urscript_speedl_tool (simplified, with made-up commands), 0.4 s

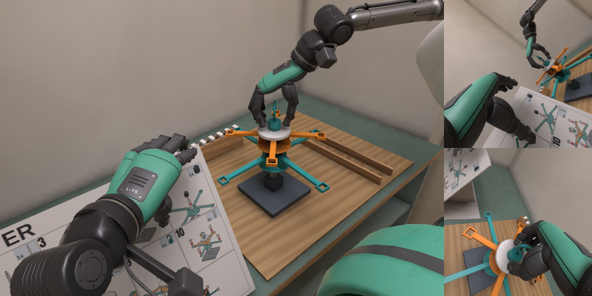R 88 332 565, 1 100 0, -98 1 19, 37, tips 15 21 124, 21 73 126, 4 73 125, -12 73 122, -28 75 110. L -99 298 334, 1 74 67, -38 62 -68, 96, tips 15 12 123, 21 -106 124, 4 -106 125, -13 -107 122, -28 -104 102. Base. Camera 565, -5 57 82, 100 9 0

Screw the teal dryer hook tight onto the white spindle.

right: speedl(in_tool([-0.004, -0.003, 0.001, 0.00, -0.02, -1.98]), a=5)
right: rq_move(155)
right: set_thumb([0.000, 0.000, 0.000])
right: set_index([0.000, 0.000, 0.000])
right: set_middle([0.000, 0.000, 0.000])
right: set_ring([0.000, 0.000, 0.000])
right: set_little([0.000, 0.000, 0.000])
left: speedl(in_tool([0.000, 0.000, 0.000, 0.00, 0.00, 0.00]), a=5)
left: rq_move(0)
left: set_thumb([0.000, 0.000, 0.000])
left: set_index([0.000, 0.000, 0.000])
left: set_middle([0.000, 0.000, 0.000])
left: set_ring([0.000, 0.000, 0.000])
left: set_little([0.000, 0.000, 0.000])
set_base([0.000, 0.000, 0.000])
